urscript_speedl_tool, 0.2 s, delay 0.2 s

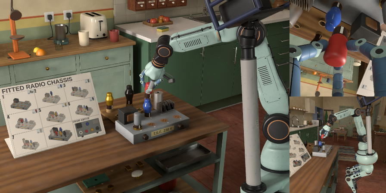R 18 634 1612, -27 88 40, -87 -4 -49, 29, tips 0 -26 146, 20 12 146, -16 10 145. Base. Camera 854, 0 39 92, 100 0 0

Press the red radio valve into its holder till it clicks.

speedl(in_tool([0.123, 0.002, 0.147, 0.24, 0.21, 0.34]), a=5)
rq_move(229)
set_thumb([0.000, 0.000, 0.000])
set_index([0.000, 0.000, 0.000])
set_middle([0.000, 0.000, 0.000])
set_base([0.000, 0.000, 0.00])
